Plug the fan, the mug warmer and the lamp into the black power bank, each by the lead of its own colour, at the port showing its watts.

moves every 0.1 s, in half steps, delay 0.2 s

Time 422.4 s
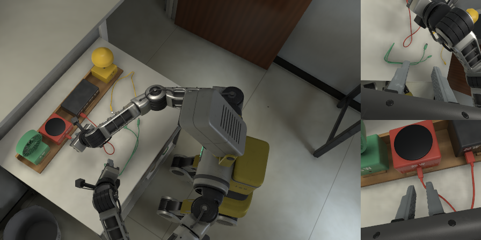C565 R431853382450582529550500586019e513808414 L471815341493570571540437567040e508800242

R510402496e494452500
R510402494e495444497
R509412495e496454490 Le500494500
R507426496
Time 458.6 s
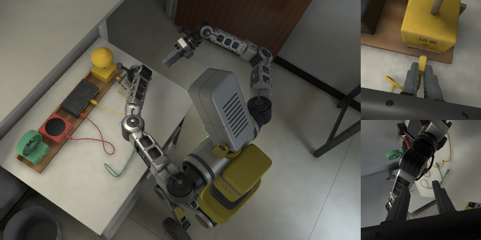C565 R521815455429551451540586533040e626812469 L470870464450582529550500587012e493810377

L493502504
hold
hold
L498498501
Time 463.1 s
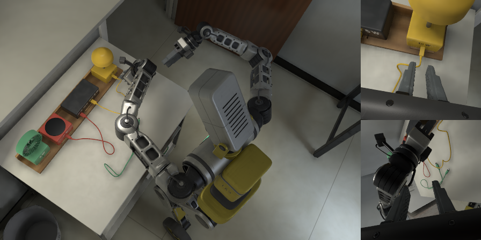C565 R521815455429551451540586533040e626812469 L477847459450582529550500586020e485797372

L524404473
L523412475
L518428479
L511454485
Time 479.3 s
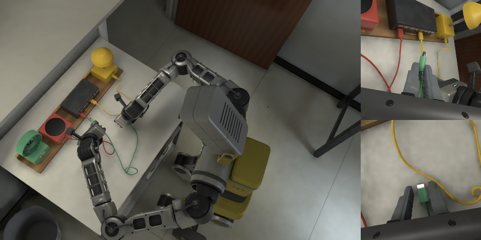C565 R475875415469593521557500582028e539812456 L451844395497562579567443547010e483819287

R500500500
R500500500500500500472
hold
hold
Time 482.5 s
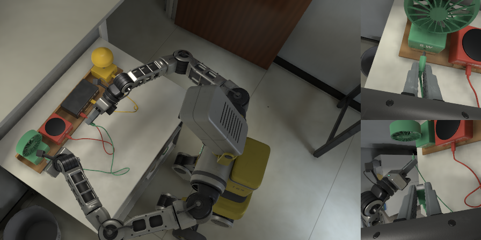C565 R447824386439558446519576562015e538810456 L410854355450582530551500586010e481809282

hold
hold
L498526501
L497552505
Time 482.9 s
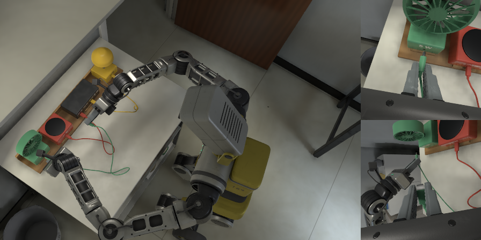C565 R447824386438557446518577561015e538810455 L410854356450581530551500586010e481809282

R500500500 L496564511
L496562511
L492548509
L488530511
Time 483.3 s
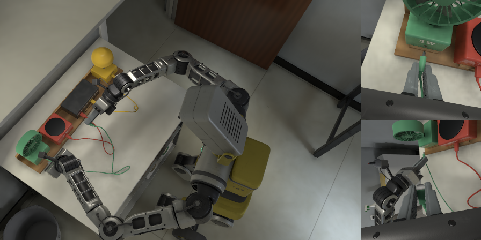C565 R447824386438557446518577561015e538810455 L409866357450582530551499586010e481814285

L485514510
L485506510
L490500506
hold
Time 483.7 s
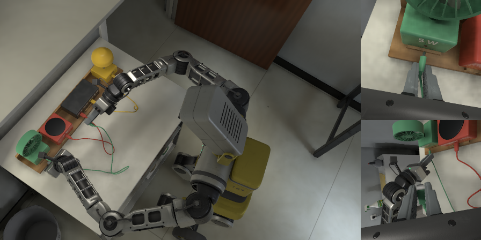C565 R447824386438557446518577561015e538810455 L406871359450582530551500586010e481816290

L499500498
hold
hold
L500500500
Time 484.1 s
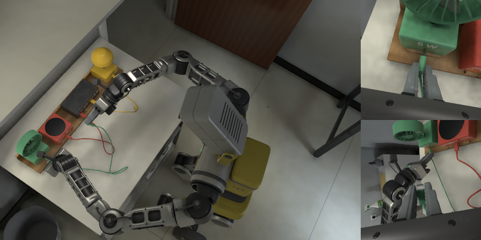C565 R447824386438557446518577561015e538810455 L405870360450581530551500586010e481816291

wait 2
L498500504
L495500504
L491500505
L490500506
L491500508
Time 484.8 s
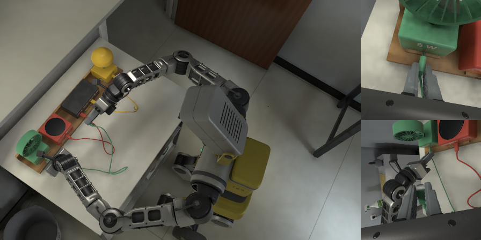C565 R447824386438557446518577561015e538810455 L404871360450582530551500586010e481816292

hold
hold
hold
L491498505
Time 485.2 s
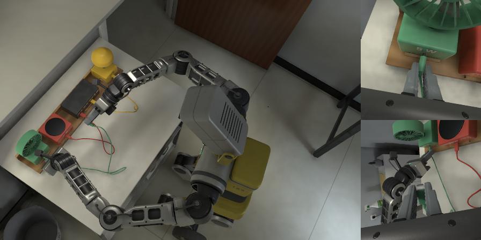C565 R447824386438557446518577561015e538810455 L403871361450582529550500586010e481816294

L487498509
L487500509
L488500508
hold
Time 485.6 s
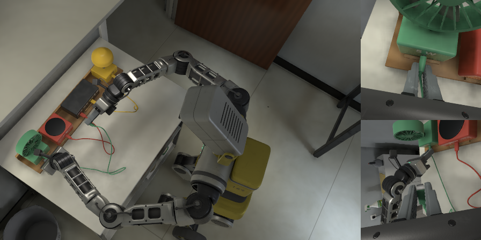C565 R447824386438557446518577561015e538810455 L402871362451582529550500586010e480816296

hold
hold
L497500503
L500500500
L503500500
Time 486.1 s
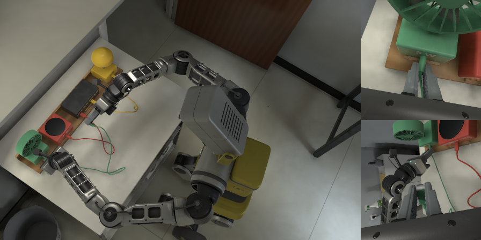C565 R447824386438557446518577561015e538810455 L402871362451582529550500586010e480816297

L504498499
hold
hold
hold
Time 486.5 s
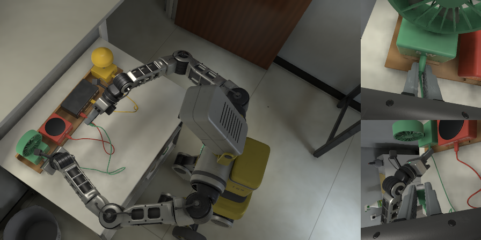C565 R447824386439557446518577561015e538810455 L402871362450582529551500586010e480816295

L502498499500500500514
L502498499500500500508
hold
hold
hold
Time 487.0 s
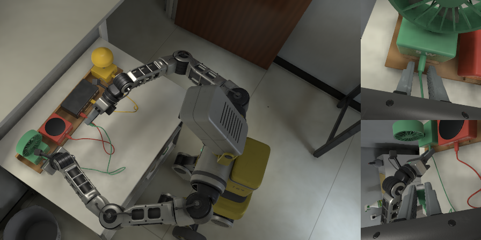C565 R447824386438557446518577561015e538810455 L402870362450582530551500586024e480816295

hold
L500502500500500500504
hold
hold
hold
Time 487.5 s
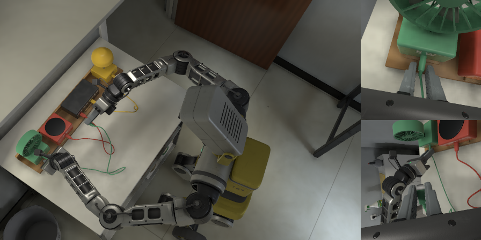C565 R447824386439557446518577561015e538810455 L402871362450582529550500586018e480816295

R500496500494500500500 L506490498
R503490500487500501500 L518472490
R504484502480500504500 L525458486
R504478502476502505500 L527454485
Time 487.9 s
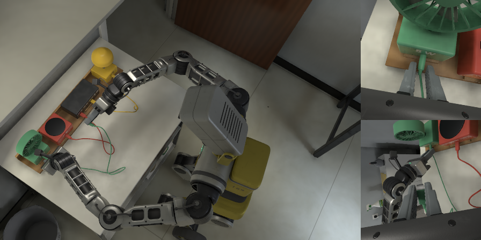C565 R447823386439555443518580558015e539811456 L404868361450582530551500586018e480815292

R504478502473502505500 L528456489502500499508
R506476500471500507500 L530452495505498496500
R504474502471500507500 L538440507511496491500
R504476502471502504500 L550426520519494486500
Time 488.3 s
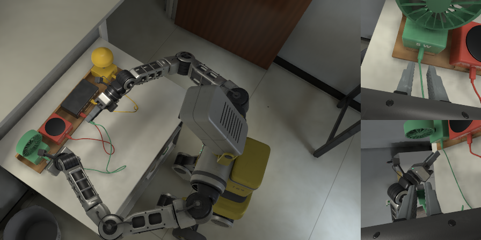C565 R448819386436542436516589543015e542815457 L410859358450581530550499586026e481812286

R504476502471502504500 L556416528525494483500
R505476503471502507500 L560414530527494482500
R505476503471502507500 L559412531527492482500
R505476503473500505500 L557412532525492480500
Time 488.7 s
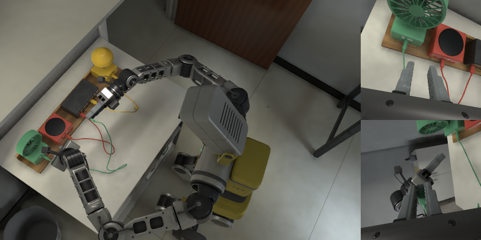C565 R449813387434522428512597520015e546822458 L422840363458581542544478587026e482806279

R507474505473500505500 L559412531525494480500
R507472505471502507500 L560412530527494482500
R508472506470502505500 L559412528527492482500
R508470509471500504500 L561414527528492481500
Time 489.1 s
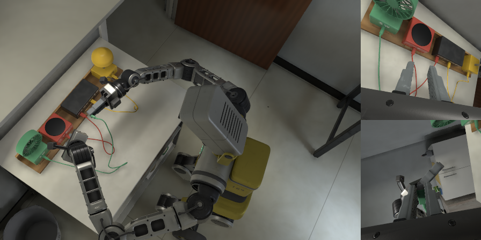C565 R450808388433506426508600501015e548827457 L434823369466577554536458583026e482802277

R509470511473500505500 L562416523528494481500
R511468512471502507500 L562416520530492479500
R512468514471502507500 L563416517530492479500
R512468514473502505500 L564418516530492479500
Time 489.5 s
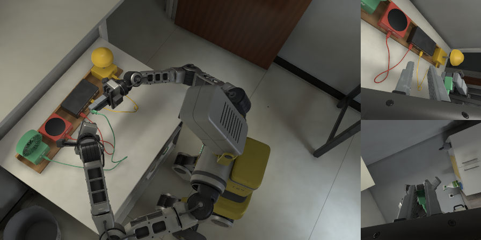C565 R452800390432485428504597477015e552836454 L449802375473567569522434572026e482798276

R512468514471502504500 L560422517530492479500e503480492
R512468516473500505500 L554430522527494482500
R510472515476500505500 L539454530521496487500
R508478509480502504500 L516488539512498492500
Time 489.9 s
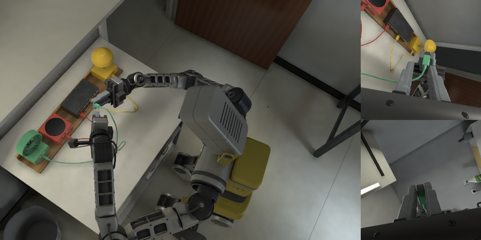C565 R455793394432468433500590457015e554843449 L462785379478555581507418557026e483794274

R505486506486502502500 L501506534507498496500
R503494503 L499508517
hold
L500500500
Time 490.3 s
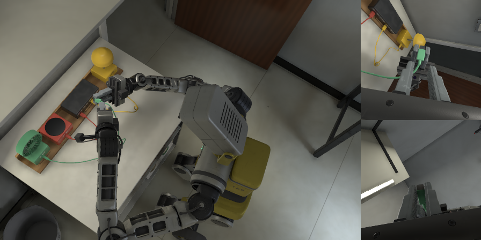C565 R456790395432460438498585448015e555846446 L464784385478550584502415552026e481795278

hold
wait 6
L495508512499506496500
L493516525498512491500
R498500501 L491520529498512491500
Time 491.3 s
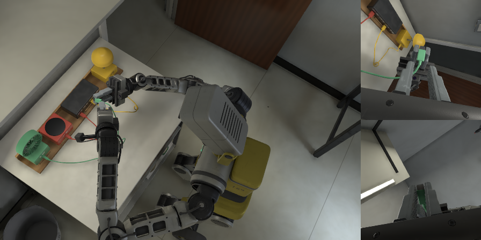C565 R456790395433460438498585448015e555846446 L464784385479550584503415552026e481795278

L494518527500510494500
L495516525
L497514524
L498508515
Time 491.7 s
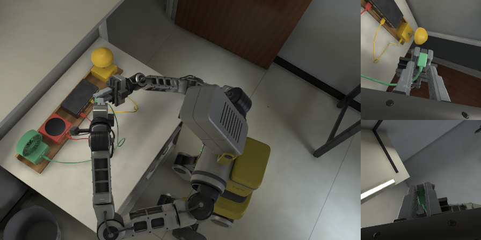C565 R456790395433460438498585448015e554846446 L462788392489552585502415552026e480797285

L500504506
hold
hold
L500500500500500500474
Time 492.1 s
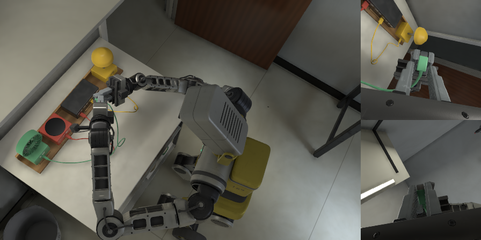C565 R456790395433460438498585448015e554846446 L462790394489552585502415552026e479798286

hold
hold
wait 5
R500500500500500500514
R500500500500500500512
